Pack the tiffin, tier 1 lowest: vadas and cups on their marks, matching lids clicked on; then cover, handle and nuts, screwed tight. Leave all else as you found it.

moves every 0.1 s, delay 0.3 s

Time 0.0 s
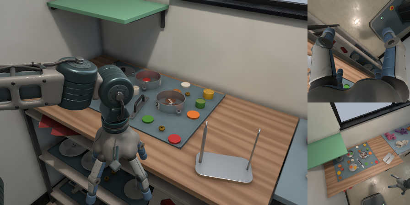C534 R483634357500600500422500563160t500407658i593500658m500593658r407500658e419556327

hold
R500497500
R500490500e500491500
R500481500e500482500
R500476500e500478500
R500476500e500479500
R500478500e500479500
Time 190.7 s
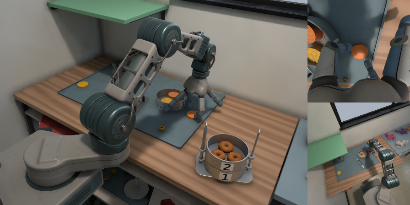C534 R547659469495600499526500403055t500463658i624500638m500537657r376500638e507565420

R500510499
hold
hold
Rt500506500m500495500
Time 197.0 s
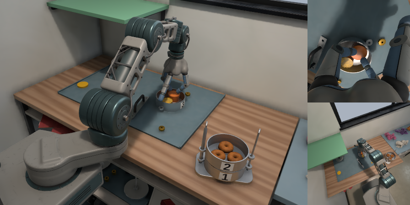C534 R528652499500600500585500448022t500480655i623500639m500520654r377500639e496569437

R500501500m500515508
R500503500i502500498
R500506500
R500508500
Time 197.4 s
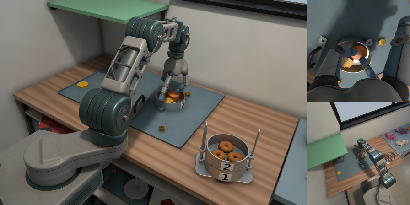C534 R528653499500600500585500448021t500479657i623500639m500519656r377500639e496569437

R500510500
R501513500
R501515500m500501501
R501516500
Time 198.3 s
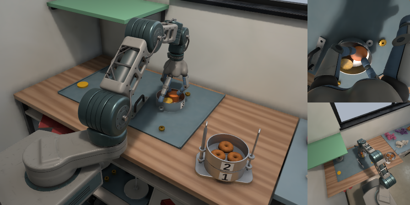C534 R528654500500600501585500448028t500476657i624500638m500523657r376500639e497569438

R500495500t500512495i493500505m500482492
R500493499t500494503i504500497m500508504r496500497
R500495500m500514506
Rt500491504m500514506
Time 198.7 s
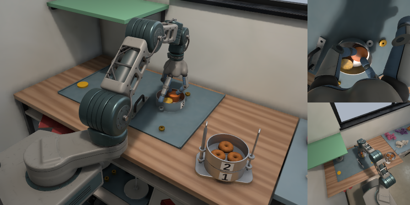C534 R528654500500600500585500448020t500480656i621500640m500519655r378500640e497569438

hold
hold
R500489500t500495500m500505500
R498480500t500484500m500517500
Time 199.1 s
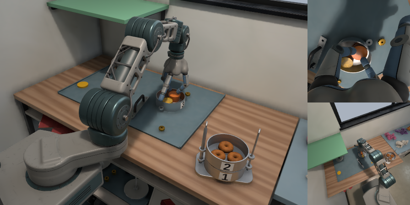C534 R529652500500600500585500448026t500477657i624500639m500522657r377500639e496568437

R490478500501498499500t500483500m500517500
R481483500502495498500m500513500
R468490500504492497500
R457496500506490496500
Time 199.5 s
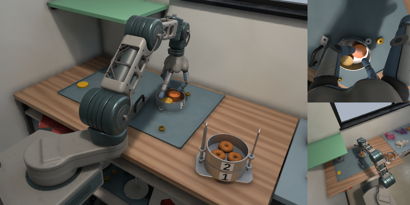C534 R528648500500600500585500448040t500470658i624500638m500529658r376500638e496567437

R449500499506488495500
R446502500506487494500
R447504501506487494500
R451504500505488494500
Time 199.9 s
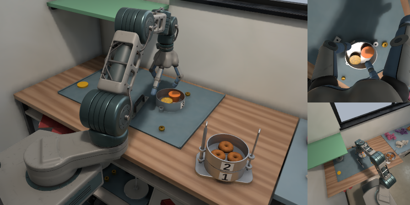C534 R516643500504600506590499457064t500458658i624500638m500542658r376500638e488559431

R460504500504491495500
R469503501503493497500
R477502502501494498500
R484502502500496499500e494502500
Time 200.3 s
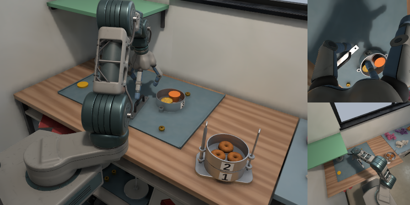C534 R496644501511598515596494472065t500458658i624500638m500542658r376500638e476553425

R486502502500497499500e495503500
R488501502500497499500
R487501503500496499500
R486502503500496499500
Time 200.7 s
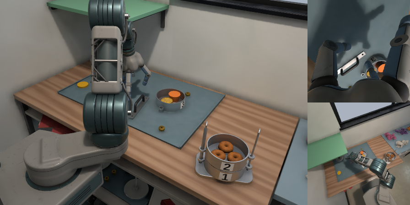C534 R483646503514597520598489483065t500458658i624500638m500542658r376500638e471552425

R485502503500496499500
R483502504500495499500
R479502506499494499500
R476503507498493500500
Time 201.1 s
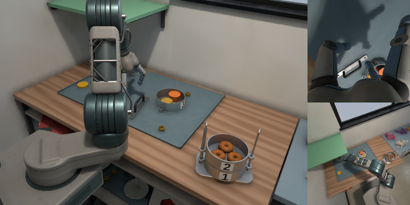C534 R477646504515597521598488488065t500458658i624500638m500542658r376500638e469552426

R473504509497492500500
R470505511497491500500
R464505515496489500500
R459505517495488501500
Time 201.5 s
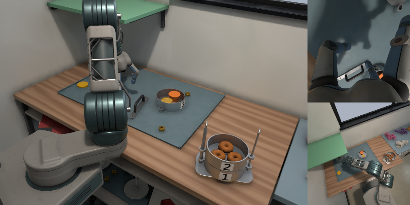C534 R469647506514597520599487496065t500458658i624500638m500542658r376500638e465553429

R455507519495486501500
R452508520495485502500
R450508520495485502500
R451508521495485502500
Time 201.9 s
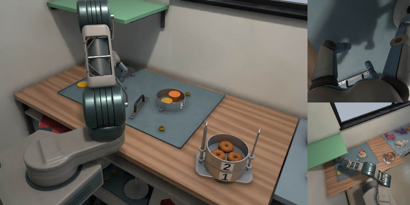C534 R456649512511598517599487510065t500458658i624500638m500542658r376500638e459556438

R452509520495484503500e477524528
R455510520495485503500
R464511516497488503500
R472512513498491503500
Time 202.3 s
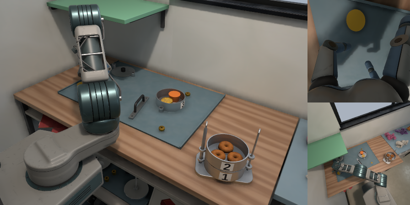C534 R433653522505599510593492535065t500458658i624500638m500542658r376500638e448563451

R486508507499495502500
hold
hold
hold
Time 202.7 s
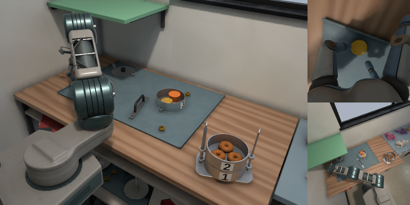C534 R417658530499600505585498552065t500458658i624500638m500542658r376500638e440573461

R498504501500500501500
R496509502499499501500
R497511501
R499511501
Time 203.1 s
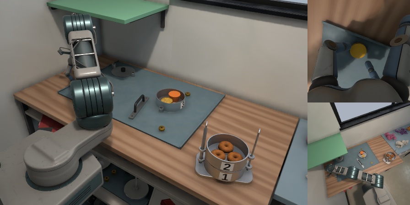C534 R416658530498600504584499554065t500458658i624500638m500542658r376500638e440573462

R500506500
R500502500
hold
hold
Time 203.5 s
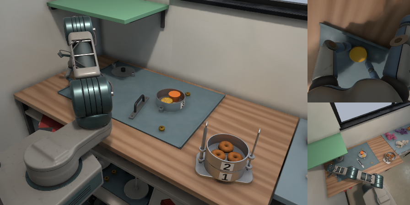C534 R415663531498600503584500554065t500458658i624500638m500542658r376500638e439576464

Rt500505500m500495500
hold
Rt500505500m500495500
Rt500505500m500495500
Rt500502500m500498500
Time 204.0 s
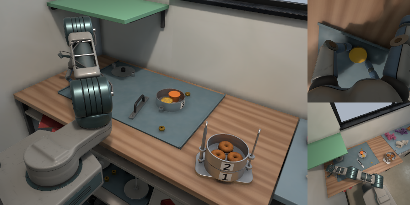C534 R415663531498600504584500554060t500461658i624500638m500540658r376500638e439576464

Rt500502499i499500501m500496499r501500501
R501495499i497500502r502500502
R503487498501501500500t500503499i497500503m500496499r503500503
R511482494502503499500i496500503
R522482489502507499500i495500504r502500502
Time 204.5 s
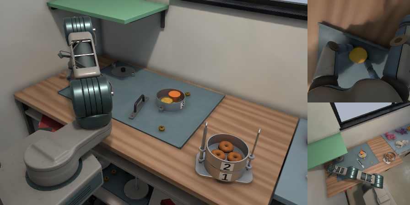C534 R415663531498600504584500554053t500465658i624500638m500536658r376500638e439576464

R533485484503511499500t500502500m500496499
R543488479504514498500r501500501
R548490476504516498500
R549491476503516499500
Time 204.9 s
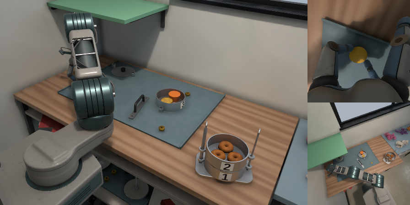C534 R420657528499600506587498550051t500466657i619500642m500536658r379500641e442570459

R550492476503516500500
R550493476504516500500e528486469
R550492476504516500500e527487468
R550492476503516500500e525488470
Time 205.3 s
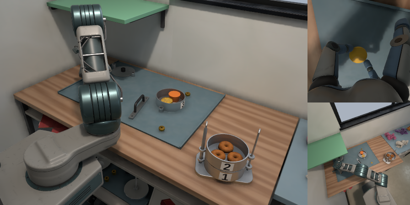C534 R439652518503599512595494529051t500465658i617500644m500536657r380500642e453561446

R545493479502514501500e522490475
R538494484501512501500e518493480
R530495488500509501500
R523496492500507501500
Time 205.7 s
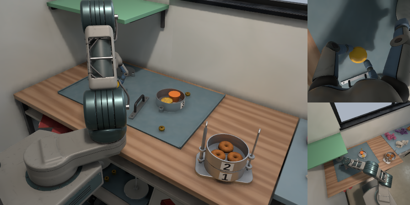C534 R460649507506598517600493505051t500465658i617500644m500536657r380500642e464555432

R518498495499505501500
R514498496499504501500
R513498496499504500500
R513498496500504500500
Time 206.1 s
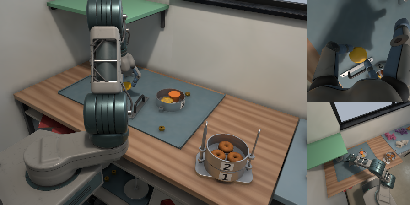C534 R473647501507598517599495490051t500465658i617500644m500536657r380500642e471552425

R513498496500504501500
R514498496499504501500
R516497496499505501500
R520497495499506501500
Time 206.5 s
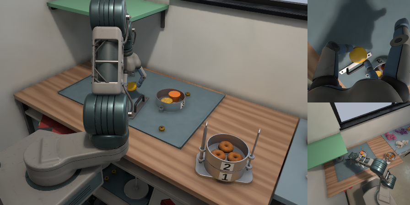C534 R479646499507598516599496484051t500465658i617500644m500536657r380500642e473552423

R526496493498508502500
R533495491497510502500
R540494490497511503500
R547493488497514503500
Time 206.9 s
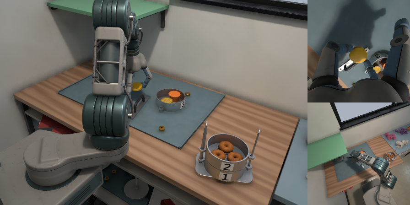C534 R486645497506599514597497477051t500465658i617500644m500536657r380500642e476552422

R550494487496515503500
R547497488496514502500
R537503491497511501500
R525510493498508501500
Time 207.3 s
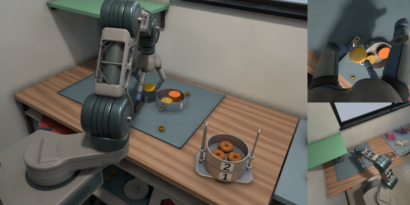C534 R503642492504599509592500461051t500465658i617500644m500536657r380500642e483552421

R514511496
R506505499
hold
hold
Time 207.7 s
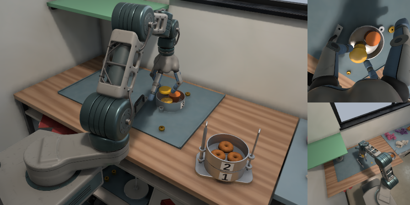C534 R519644487502600504584501446051t500465658i617500644m500536657r380500642e490555422

R499500500500501500500
hold
hold
R500513500e503507502
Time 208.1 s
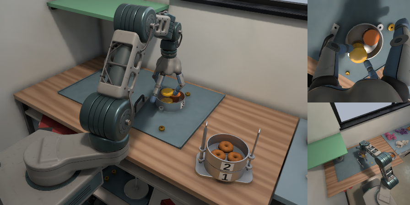C534 R520645486502600504584500445051t500465658i617500644m500536657r380500642e491555422

R500525501
R500527501
R499521500
R499512499
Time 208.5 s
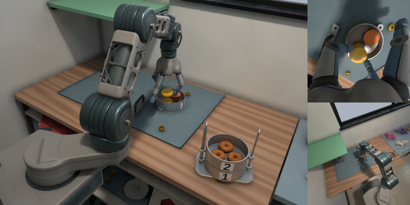C534 R520645487502600504583501445051t500465658i617500644m500536657r380500642e491556422

R500504499
R500501500
hold
Ri499500501m500497499
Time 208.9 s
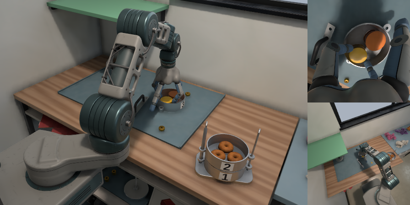C534 R520656487502600504583500445051t500466658i617500644m500535657r380500642e492559425

Rt500501500m500499500
Rt500499500i501500500m500501500
Rt500496500i501500499m500503500
Rt500496500i500500499m500504500
Ri500500499
Rt500498500i503500497m500501500r498500498
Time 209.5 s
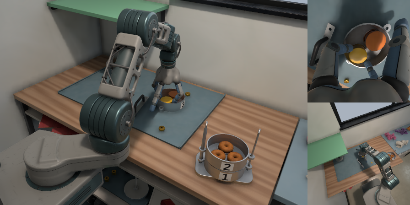C534 R520656487502600504583501445052t500465658i617500644m500536658r380500642e492559425

Ri505500496r497500497
R500499500
R500495500i504500497r497500498
R500491500499500500500
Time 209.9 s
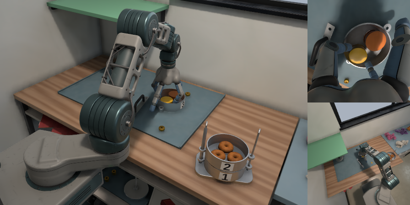C534 R520656487502600504583501445060t500461658i619500642m500540658r379500641e492559425

R500491499497500501500
R499494498496500502500i501500499r499500499
hold
hold
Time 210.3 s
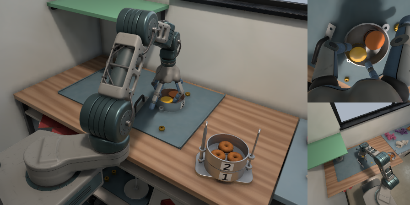C534 R520654487502600503583500445060t500460658i623500639m500540658r377500639e492559424

R500499500
hold
Rt500506500m500494500
Rt500513500m500488500
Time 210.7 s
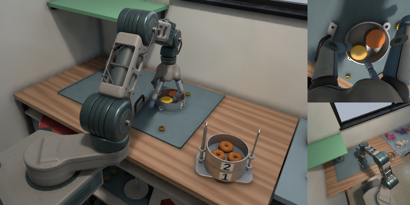C534 R519653486500600500583500445060t500460658i624500638m500540658r376500638e492559425

Rt500513500m500488500
Rt500502499m500496499
Rt500508497i498500502m500486495r502500502
Rt500504499i500500499m500495498r500500499
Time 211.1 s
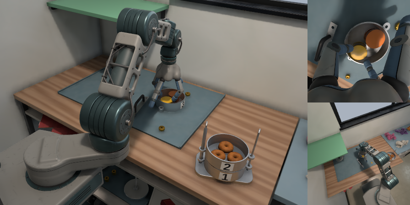C534 R519652486500600500583500445044t500469658i624500638m500532658r376500638e492559425

Rt500511497i498500502m500486495r502500502
Rt500514493i495500504m500480490r505500504
Rt500499500i501500499m500501501r500500499
Rt500502500i499500501m500496499r501500501
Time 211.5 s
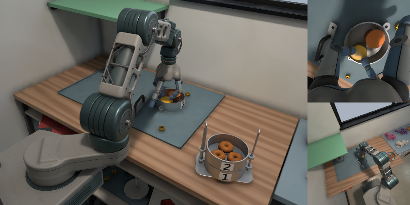C534 R519652486500600500583500445026t500477656i623500639m500522655r377500639e492559425

Rt500491505i504500497m500514507r496500497
R500502500m500510505
R500505500t500494503
R500508500
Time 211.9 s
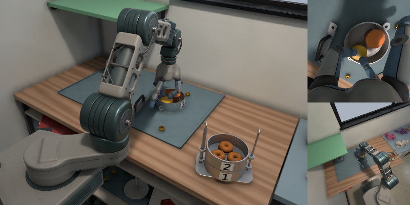C534 R519652486500600500583500445012t500483654i622500640m500514652r378500640e492559425

R500509500
R500511500
R500514500m500501501
R500515500
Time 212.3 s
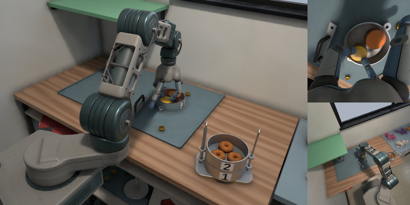C534 R519654486500600501583500445027t500477657i624500638m500523657r376500638e492559426

R500516499t500502499m500497499
Rt500507498i497500503m500489496r503500503
R500514499t500512495i494500506m500481492r506500506
R501508499t500517492i493500506m500475487r507500506
